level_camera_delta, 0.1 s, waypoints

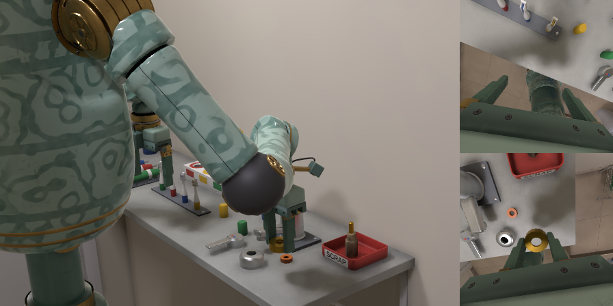R 56 591 1250, 1 100 1, 59 1 -81, 43. L -218 541 1545, -1 100 0, 68 0 -73, 110. Base. Camera 669, -2 31 95, 100 7 0

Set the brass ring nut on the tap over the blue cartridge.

R504462517499458500490 L500500501500500499500 B500500500
